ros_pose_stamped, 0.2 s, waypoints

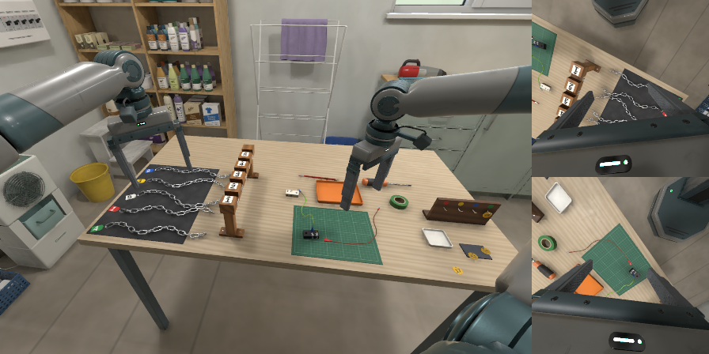R 445 -504 203, 0 0 -100, -13 99 0, 128. L 714 -41 258, -4 -7 -100, 0 100 -7, 128. Camera 132 -44 633, 71 -37 -60, -47 -88 0
right_pose: {position: {x: 0.4449, y: -0.5043, z: 0.2033}, orientation: {x: 0.067, y: -0.998, z: 0.000, w: 0.002}}
right_gripper: {position: 0.1280}
left_pose: {position: {x: 0.7142, y: -0.0410, z: 0.2580}, orientation: {x: -0.003, y: -0.999, z: 0.034, w: 0.019}}
left_gripper: {position: 0.1280}

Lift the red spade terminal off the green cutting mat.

right_pose: {position: {x: 0.4637, y: -0.4718, z: 0.1540}, orientation: {x: 0.209, y: -0.978, z: -0.001, w: 0.003}}
right_gripper: {position: 0.0880}
left_pose: {position: {x: 0.6819, y: -0.0810, z: 0.2765}, orientation: {x: -0.012, y: -0.991, z: 0.114, w: 0.063}}
left_gripper: {position: 0.0880}
